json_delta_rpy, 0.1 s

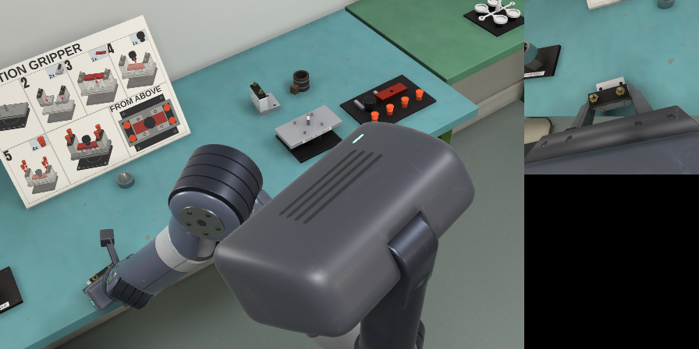R 561 232 31, 70 5 -71, 7 -100 0, 58. Base. Camera -205 353 1030, 57 -38 -73, -63 -77 -9

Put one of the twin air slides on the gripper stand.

{"arm": {"position": {"x": 0.9, "y": 0.3, "z": 12.1}, "grip": 0.43}}
